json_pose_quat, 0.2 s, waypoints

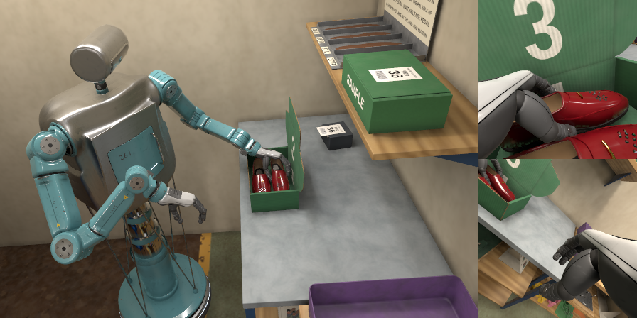R 420 -62 1044, 9 6 -99, 81 58 11, 51, tips 15 13 124, 21 80 125, 4 80 125. L 452 415 898, 49 -23 -84, -69 -70 -21, 51, tips 16 -13 124, 21 -79 125, 4 -79 125. Base. Camera 1114 -610 1901, -52 61 -60, 80 60 -8
{"right": {"position": [0.420, -0.062, 1.044], "rotation": [0.028, 0.458, 0.887, 0.047], "gripper": 0.051, "thumb": [0.015, 0.013, 0.124], "index": [0.021, 0.080, 0.125], "middle": [0.004, 0.080, 0.125]}, "left": {"position": [0.452, 0.415, 0.898], "rotation": [0.005, 0.876, -0.390, 0.285], "gripper": 0.051, "thumb": [0.016, -0.013, 0.124], "index": [0.021, -0.079, 0.125], "middle": [0.004, -0.079, 0.125]}, "base": [0.000, 0.000, 0.000]}

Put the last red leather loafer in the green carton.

{"right": {"position": [0.420, -0.061, 1.043], "thumb": [0.015, 0.014, 0.124], "index": [0.021, 0.079, 0.124]}, "left": {"position": [0.451, 0.416, 0.885], "rotation": [0.004, 0.877, -0.388, 0.284], "gripper": 0.037, "thumb": [0.018, -0.046, 0.116], "index": [0.020, -0.058, 0.121], "middle": [0.004, -0.068, 0.122]}}
